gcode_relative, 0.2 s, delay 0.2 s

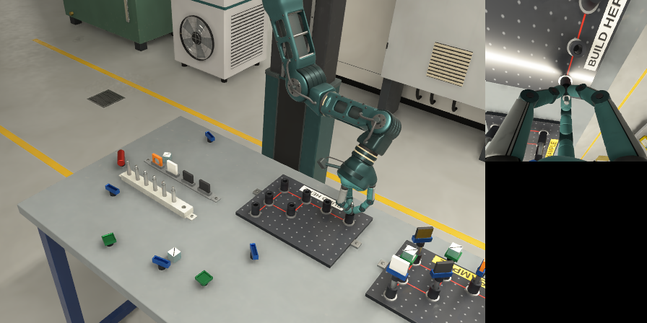R 210 394 917, -4 0 -100, -97 25 4, 6, tips 0 -11 152, 10 6 152, -10 6 152. Base. Camera 1156 784 1768, -63 -51 -59, -64 77 2

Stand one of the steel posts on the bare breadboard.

G91 G1 X0.8 Y-0.5 Z11.7 A0.0 B0.0 C0.0 S11.2
M100 (thumb) 0.0 -2.4 -0.1
M100 (index) 1.5 1.8 0.0
M100 (middle) -1.5 1.8 0.1
